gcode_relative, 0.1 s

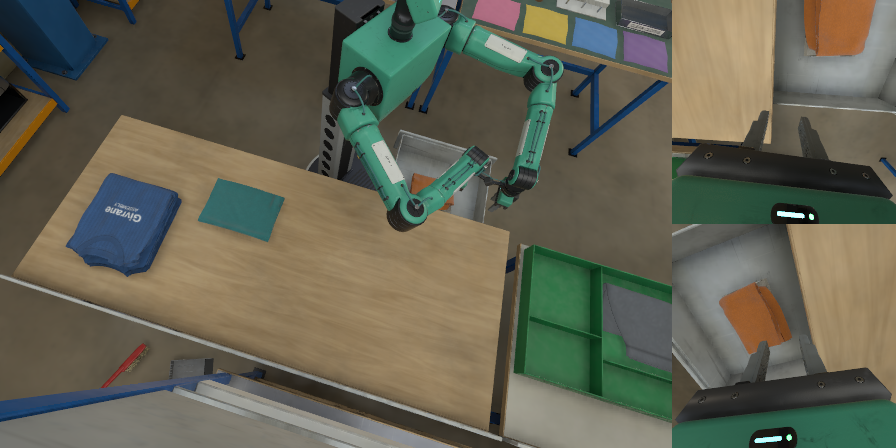R 486 -15 920, 0 0 -100, 34 -94 0, 41. L 651 40 924, 1 0 -100, -35 94 0, 41. Base. Camera 526 -884 2123, -20 32 -93, 73 68 8

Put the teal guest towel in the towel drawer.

T1 G91 G1 X-0.2 Y0.4 Z0.1
T2 G91 G1 X-0.2 Y0.5 Z0.1
M100 (base) -1.7 -4.8 -2.0
